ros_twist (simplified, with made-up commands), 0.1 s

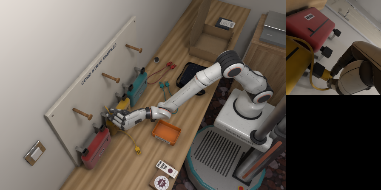R 663 551 246, 99 12 0, -12 99 0, 0, tips 19 56 176, 24 78 179, 9 64 89, -14 61 80, -31 59 73. Camera 114 1022 1368, 34 -48 -81, -82 -57 0

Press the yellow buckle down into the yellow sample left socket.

twist: {linear: {x: -0.130, y: -0.022, z: 0.005}, angular: {x: -0.03, y: 0.18, z: 0.00}}
gripper: {position: 0.007}
thumb: {thumb_x: -0.013, thumb_y: -0.164, thumb_z: 0.021}
index: {index_x: -0.029, index_y: 0.180, index_z: 0.020}
middle: {middle_x: 0.000, middle_y: -0.020, middle_z: 0.036}
ring: {ring_x: 0.000, ring_y: 0.000, ring_z: 0.000}
little: {little_x: 0.001, little_y: 0.008, little_z: -0.017}
